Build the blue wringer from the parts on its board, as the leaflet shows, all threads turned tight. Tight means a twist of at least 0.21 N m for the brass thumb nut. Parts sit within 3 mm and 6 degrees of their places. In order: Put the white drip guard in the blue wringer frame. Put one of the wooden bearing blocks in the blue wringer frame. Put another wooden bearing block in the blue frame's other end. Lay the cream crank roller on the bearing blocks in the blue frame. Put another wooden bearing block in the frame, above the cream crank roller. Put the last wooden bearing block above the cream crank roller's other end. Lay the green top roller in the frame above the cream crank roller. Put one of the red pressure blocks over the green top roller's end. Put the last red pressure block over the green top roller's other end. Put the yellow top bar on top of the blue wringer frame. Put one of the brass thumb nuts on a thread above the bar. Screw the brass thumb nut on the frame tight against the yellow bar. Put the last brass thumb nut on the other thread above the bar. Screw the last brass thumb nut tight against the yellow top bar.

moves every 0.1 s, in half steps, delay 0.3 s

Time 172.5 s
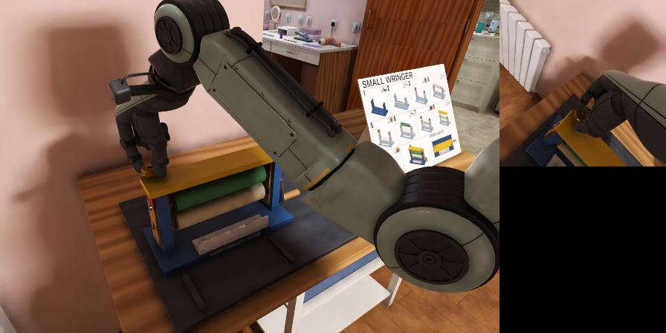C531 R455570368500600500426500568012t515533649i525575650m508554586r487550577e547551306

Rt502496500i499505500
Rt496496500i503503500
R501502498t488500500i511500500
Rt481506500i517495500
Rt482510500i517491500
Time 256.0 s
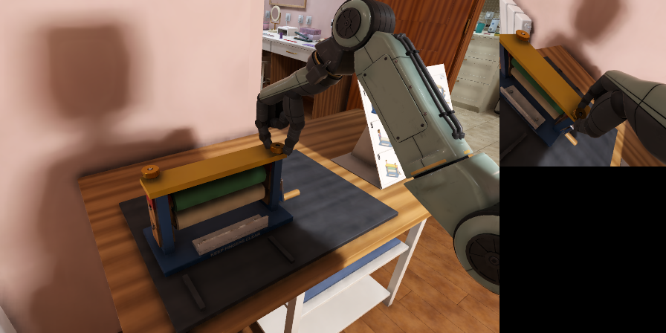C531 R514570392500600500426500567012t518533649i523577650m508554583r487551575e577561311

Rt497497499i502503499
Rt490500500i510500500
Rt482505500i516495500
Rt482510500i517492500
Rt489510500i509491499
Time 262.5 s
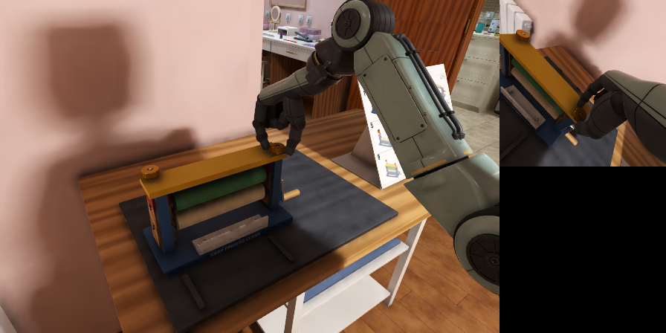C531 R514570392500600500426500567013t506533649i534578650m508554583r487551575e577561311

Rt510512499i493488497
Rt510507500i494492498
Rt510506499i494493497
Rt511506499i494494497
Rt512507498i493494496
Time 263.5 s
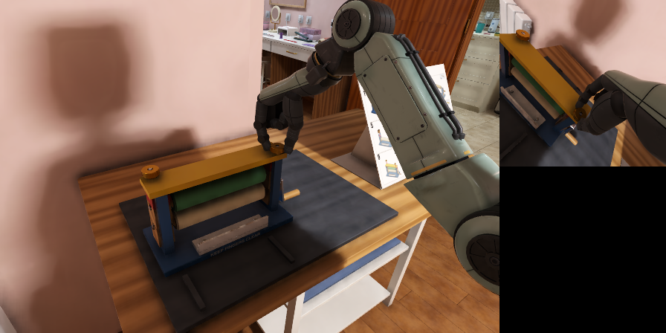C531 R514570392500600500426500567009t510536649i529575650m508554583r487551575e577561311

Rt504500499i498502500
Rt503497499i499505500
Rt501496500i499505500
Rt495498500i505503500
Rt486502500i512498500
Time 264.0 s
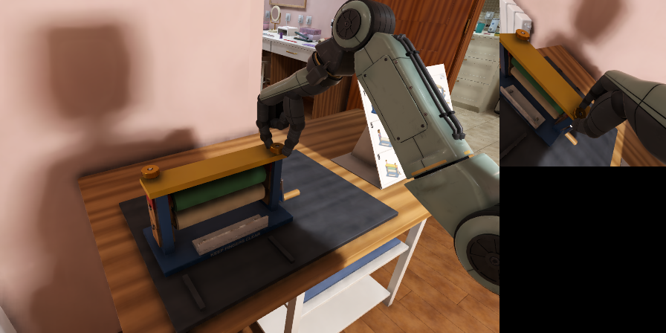C531 R514570392500600500426500567014t521533649i521578650m508554583r487551575e577561311

Rt481507500i517493500
Rt484510500i515491500
Rt493510500i506491499
Rt503512499i498490498
Rt509512499i493488497
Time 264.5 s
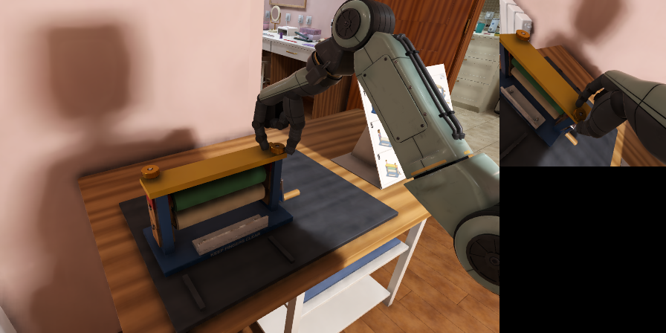C531 R514570392500600500426500567013t506534649i535577650m508554583r487551575e577561311

Rt511508500i494492498
hold
Rt511506499i495493497
Rt512507498i494494497
Rt513507498i492494497
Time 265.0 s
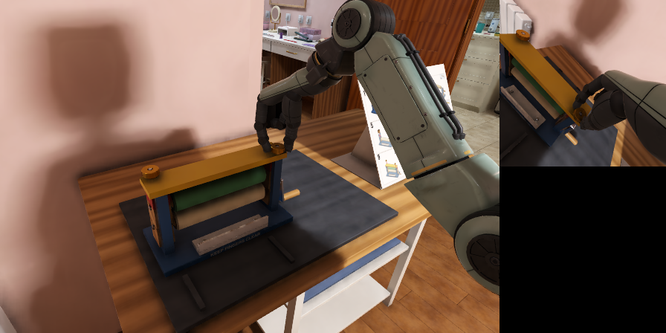C531 R514570392500600500426500567001t504541649i536570650m508554583r487551575e577561311

Rt514508497i492493496
Rt514509497i492492497
Rt513511497i494491497
Rt511512496i496490497
Rt506501499i497501500
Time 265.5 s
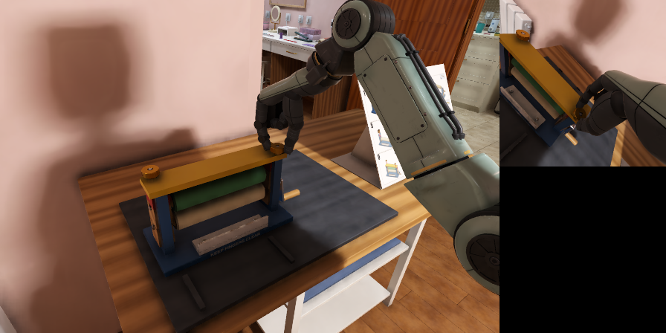C531 R514570392500600500426500567011t513535649i526576650m508554583r487551575e577561311

Rt503498499i498504500
Rt502497500i499505500
Rt497497500i502504500
Rt490500500i510500500
Rt483505500i516495500
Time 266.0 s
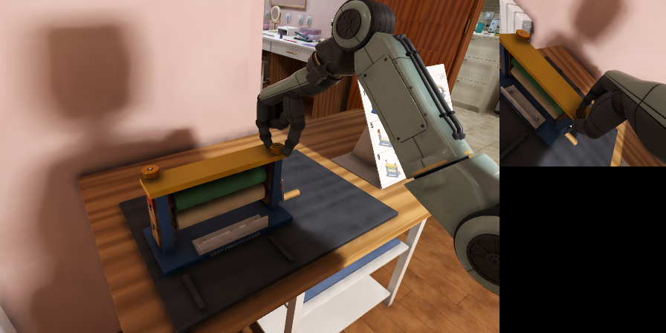C531 R514570392500600500426500567015t521532649i520579650m508554583r487551575e577561311

Rt482509500i517491500
Rt489510500i510491499
Rt500511500i501490499
Rt507512499i494489497
Rt510511499i493489497
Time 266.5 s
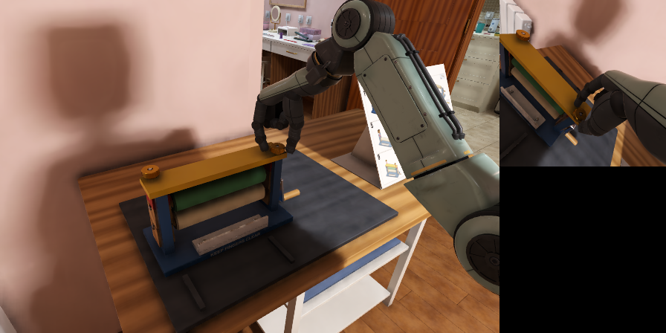C531 R514570392500600500426500567007t501537649i539574650m508554583r487551575e577561311

Rt511507500i495493498
Rt511506500i495493498
Rt512506499i494494497
Rt513507498i493494497
Rt514507497i492494496
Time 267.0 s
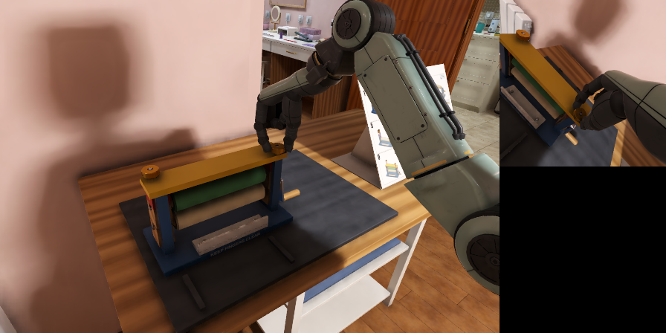C531 R514570392500600500426500567002t505541650i536570650m508554583r487551575e577561311

Rt514509497i492493497
Rt513510497i492491497
Rt512512496
Ri497490497
Rt504499499i498502500
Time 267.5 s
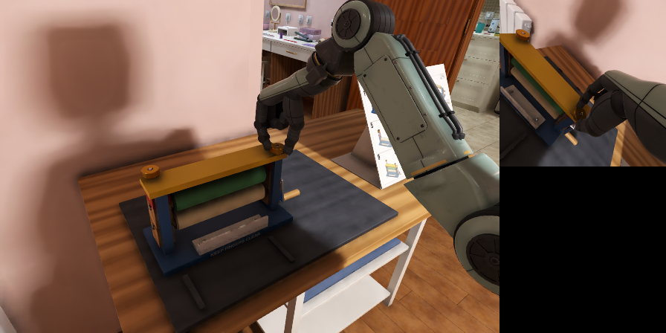C531 R514570392500600500426500567011t514535649i526576650m508554583r487551575e577561311

Rt503496500i499505500
R501500496t500497500
Rt493499500i507503500
Rt485503500i514498500
Rt481508500i518493500
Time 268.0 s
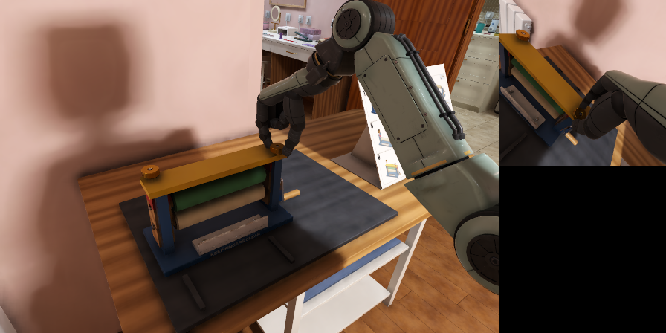C531 R514570392500600500426500567016t522531649i520580650m508554583r487551575e577561311

Rt486510500i513490500
Rt495510500i504490499
Rt504511499i496489498
Rt509512499i493488497
Rt511508500i495492498
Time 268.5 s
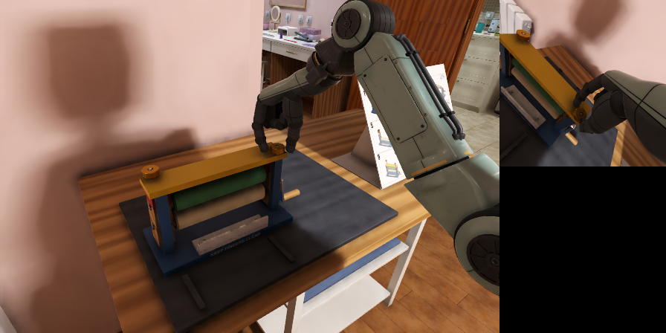C531 R514570392500600500426500567004t501539649i539572650m508554583r487551575e577561311

Rt511506500i495493498
Rt511506499i494494497
Rt512507498i493494497
Rt513507497i492494496
Rt514508497i492493496
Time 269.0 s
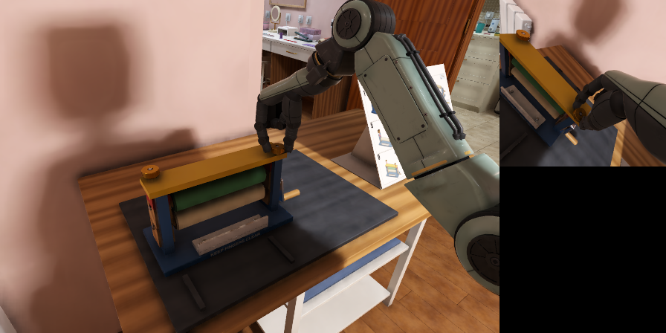C531 R514570392500600500426500567003t506540650i535571650m508554583r487551575e577561311

Rt513510497i492492497
Rt512511497i494491497
Rt510513497
Rt505500499i497501500
Rt503497499i498504500
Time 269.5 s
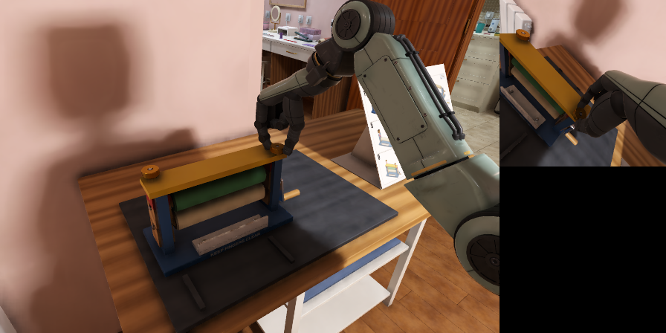C531 R514570392500600500426500567012t516534649i524576650m508554583r487551575e577561311

Rt502496499i499505500
Rt496497500i504503500
Rt488501500i511499500
Rt482506500i517494500
Rt483510500i516491500
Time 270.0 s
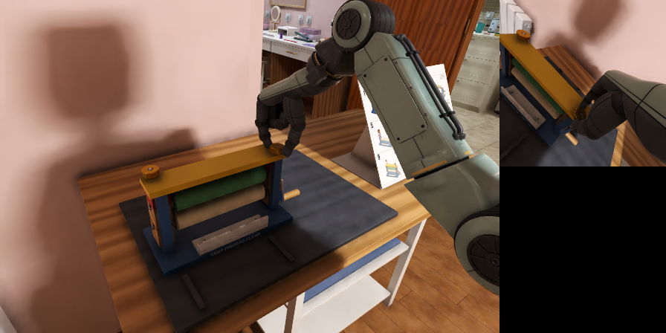C531 R514570392500600500426500567018t521530649i521581650m508554583r487551575e577561311

Rt491510500i508491499
Rt501511500i499490499
Rt509512499i494488497
Rt511508500i494491498
hold
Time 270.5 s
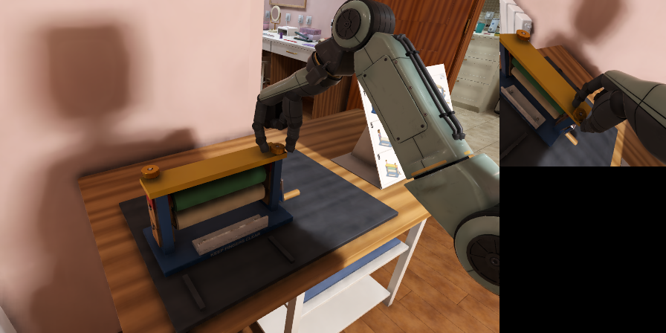C531 R514570392500600500426500567002t502541649i539571650m508554583r487551575e577561311

Rt510506499i494494497
Rt511506499i493494497
Rt513507498i492494497
Rt513508498i492493497
Rt514509497i493492497
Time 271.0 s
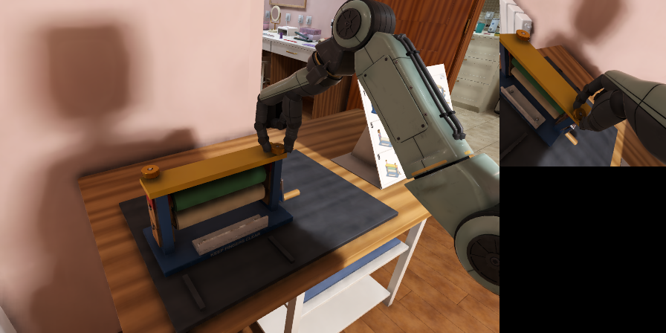C531 R514570392500600500426500567003t505540649i535571650m508554583r487551575e577561311

Rt513511497i493491497
Rt512512497
Rt506500499i496501499
Rt504498499i498503500
Rt503496499i499505500
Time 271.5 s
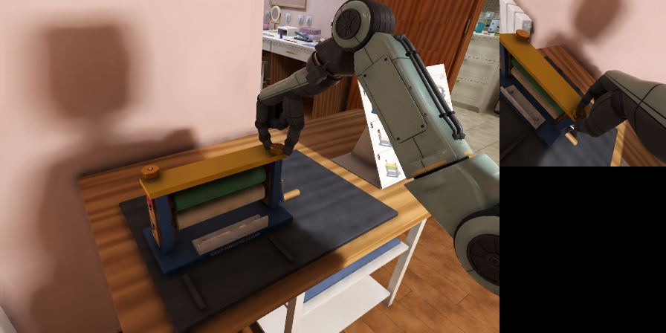C531 R514570392500600500426500567012t517534650i523576650m508554583r487551575e577561311

Rt499497500i501503500
Rt491499500i508501500
Rt483504500i515496500
Rt481509500i517492500
R501502498t488510500i512491500
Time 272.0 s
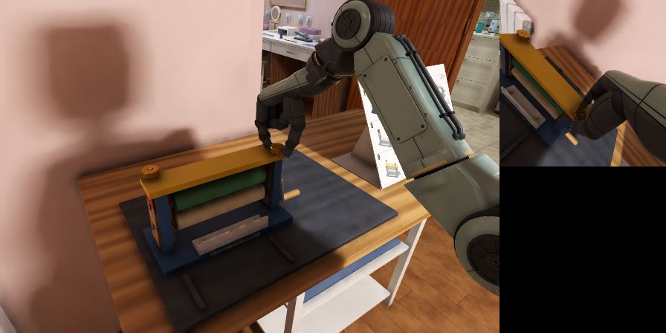C531 R514570392500600500426500567018t519530649i522581650m508554583r487551575e577561311

Rt498511500i503490499
Rt507512499i496489497
Rt510512499i493488497
Rt510507500i494493498
Rt510506500
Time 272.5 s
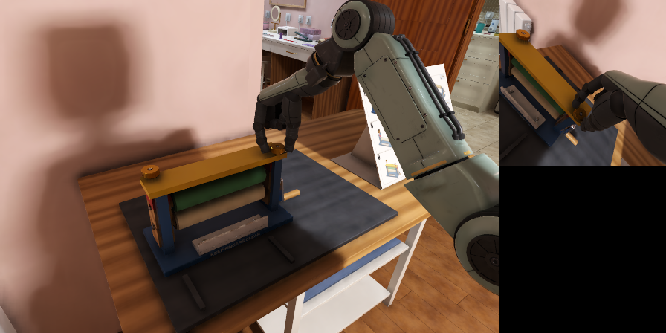C531 R514570392500600500426500567002t502541649i539570650m508554583r487551575e577561311

Rt511506499i494494497
Rt512507498i493494497
Rt513508497i492494496
Rt514508497i492493497
Rt514510497i493492497
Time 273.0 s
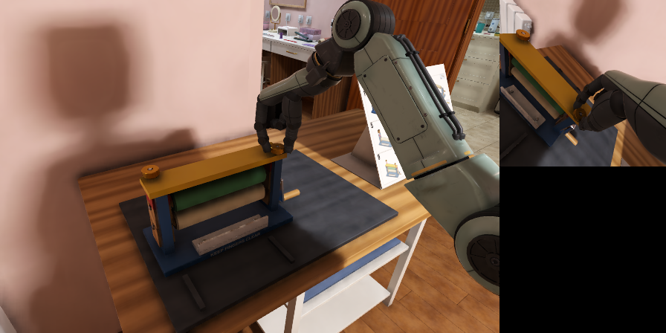C531 R514570392500600500426500567005t507538649i533572650m508554583r487551575e577561311

Rt512512497i494491497
Rt510513497i497490497
Rt505500499i498502500
Rt503497499i499505500
Rt501496499
